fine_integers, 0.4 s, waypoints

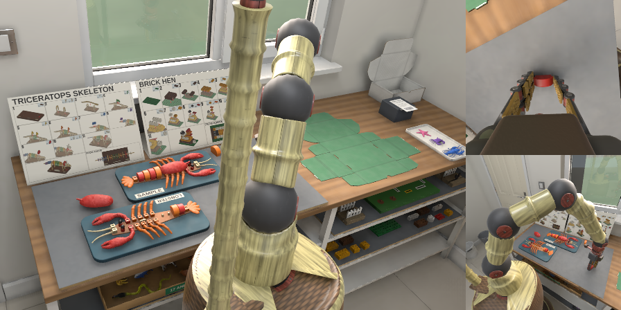R 372 -475 38, 0 0 -100, -81 58 0, 44. Base. Camera -407 604 1000, 56 -61 -56, -69 -72 9
37232,-47507,3785,14393,-27919,21,4437,0,0,0

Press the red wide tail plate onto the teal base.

37251,-47485,5213,14391,-27922,25,3506,18,9,0
